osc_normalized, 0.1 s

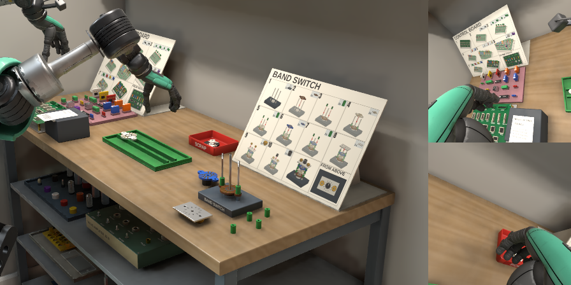R 612 -362 963, 7 5 -100, 65 -76 1, 61, tips 15 9 124, 21 85 125, 4 85 125, -13 86 122, -28 87 110. L 506 -67 1127, 0 0 -100, -100 0 0, 96, tips 15 12 123, 21 -106 124, 4 -106 125, -13 -107 122, -28 -104 102. Base. Camera -1091 -1107 1525, 89 30 -34, 32 -95 1

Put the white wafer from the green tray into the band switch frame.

[-0.029, 0.131, -0.008, -0.018, 0.023, 0.093, -0.28, 0.000, 0.000, 0.000, 0.000, 0.000, 0.000, 0.000, 0.000, 0.000, 0.000, 0.000, 0.000, 0.000, 0.000, 0.000, 0.000, 0.000, 0.000, 0.000, 0.000, 0.000, -1.00, 0.000, 0.000, 0.000, 0.000, 0.000, 0.000, 0.000, 0.000, 0.000, 0.000, 0.000, 0.000, 0.000, 0.000, 0.000, 0.000, 0.000, 0.000]
